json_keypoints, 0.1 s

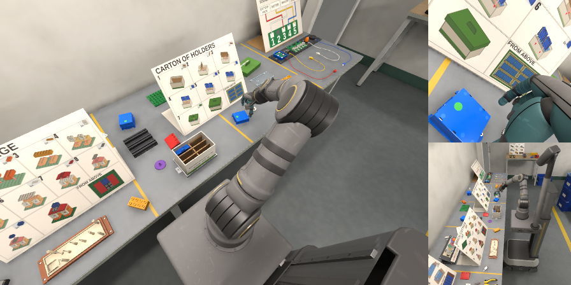R 370 -396 859, 0 0 -100, 94 -33 0, 43, tips 12 1 104, 12 77 105, 5 37 62. Base. Head -40 55. Camera -6 111 1466, 44 -37 -82, -64 -77 0
{"arm": {"points": [369.7, -395.4, 979.0, 340.5, -385.2, 858.9, 399.7, -406.3, 859.1], "thumb": [12.5, 1.2, 104.2], "index": [12.5, 76.8, 105.2], "middle": [5.2, 36.6, 62.4]}, "base": [0.0, 0.0, 0.000], "head": [-0.698, 0.958]}

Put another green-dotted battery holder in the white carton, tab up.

{"arm": {"points": [370.0, -396.3, 972.9, 340.8, -385.9, 852.8, 400.1, -407.2, 853.1], "thumb": [12.5, 1.3, 104.2], "index": [12.6, 76.5, 105.1], "middle": [5.2, 36.6, 62.5]}, "base": [0.1, -0.1, 0.000]}
